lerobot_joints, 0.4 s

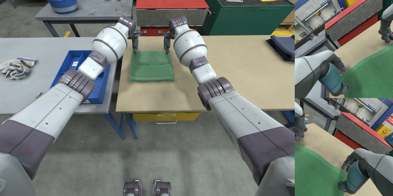R joints 74 10 -28 55 18 -68 17, 984 -148 858, -5 0 -100, 100 1 -5, 45, tips 21 25 153, 30 90 154, 6 90 155. L joints 79 12 -43 55 26 -67 28, 978 93 861, -5 0 -100, -100 0 5, 45, tips 21 -25 153, 30 -91 155, 6 -91 154. Torso joints 488. Base. Head 0 58. Camera 181 0 1438, 53 0 -85, 0 -100 0
{"right_j1.pos": 74.3, "right_j2.pos": 10.0, "right_j3.pos": -27.7, "right_j4.pos": 55.4, "right_j5.pos": 18.3, "right_j6.pos": -68.3, "right_j7.pos": 17.1, "right_grip.pos": 38, "right_thumb_x.pos": 21.1, "right_thumb_y.pos": 25.2, "right_thumb_z.pos": 153.3, "right_index_x.pos": 29.7, "right_index_y.pos": 90.1, "right_index_z.pos": 154.4, "right_middle_x.pos": 6.1, "right_middle_y.pos": 90.4, "right_middle_z.pos": 154.6, "left_j1.pos": 78.7, "left_j2.pos": 12.0, "left_j3.pos": -43.3, "left_j4.pos": 55.5, "left_j5.pos": 26.2, "left_j6.pos": -67.1, "left_j7.pos": 28.2, "left_grip.pos": 38, "left_thumb_x.pos": 21.3, "left_thumb_y.pos": -25.5, "left_thumb_z.pos": 153.1, "left_index_x.pos": 29.6, "left_index_y.pos": -90.6, "left_index_z.pos": 154.9, "left_middle_x.pos": 5.6, "left_middle_y.pos": -90.7, "left_middle_z.pos": 154.1, "t1.pos": 488.2, "forward.pos": 0.0, "left.pos": 0.0, "turn_left.pos": 0.0, "pan.pos": 0.1, "tilt.pos": 58.1}

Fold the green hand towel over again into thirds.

{"right_j1.pos": 75.4, "right_j2.pos": 9.2, "right_j3.pos": -27.8, "right_j4.pos": 52.4, "right_j5.pos": 18.1, "right_j6.pos": -65.6, "right_j7.pos": 16.6, "right_grip.pos": 38, "right_thumb_x.pos": 21.2, "right_thumb_y.pos": 24.7, "right_thumb_z.pos": 152.9, "right_index_x.pos": 30.0, "right_index_y.pos": 90.7, "right_index_z.pos": 154.3, "right_middle_x.pos": 6.1, "right_middle_y.pos": 90.4, "right_middle_z.pos": 154.7, "left_j1.pos": 79.6, "left_j2.pos": 11.0, "left_j3.pos": -43.4, "left_j4.pos": 52.2, "left_j5.pos": 26.0, "left_j6.pos": -64.6, "left_j7.pos": 27.5, "left_grip.pos": 38, "left_thumb_x.pos": 21.2, "left_thumb_y.pos": -25.6, "left_thumb_z.pos": 153.1, "left_index_x.pos": 29.5, "left_index_y.pos": -90.5, "left_index_z.pos": 154.9, "left_middle_x.pos": 5.6, "left_middle_y.pos": -91.2, "left_middle_z.pos": 153.9, "t1.pos": 488.4, "forward.pos": 0.0, "left.pos": -0.1, "turn_left.pos": 0.0, "pan.pos": 0.2, "tilt.pos": 58.1}
